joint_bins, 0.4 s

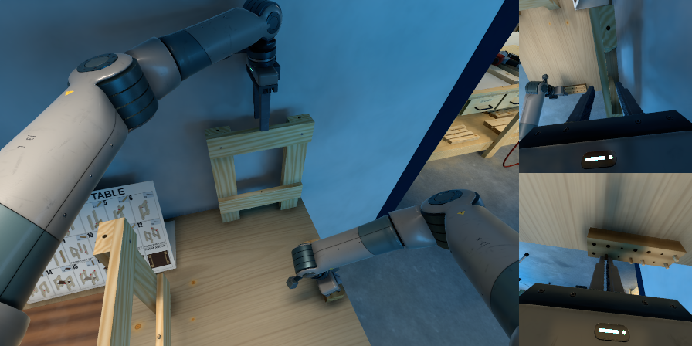R joints 61 24 -122 96 -135 87 -10, 464 -256 58, 14 -51 -85, 97 26 0, 6. L joints 91 3 -81 52 85 -97 -26, 751 -4 489, 0 0 -100, 96 26 0, 53. Torso joints 906. Base. Head 0 46. Camera 138 -1 912, 69 0 -72, 0 -100 0

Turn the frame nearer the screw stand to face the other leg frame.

129 128 128 129 128 129 128 0 120 127 118 128 127 140 129 105 127 128 128 128 128 128
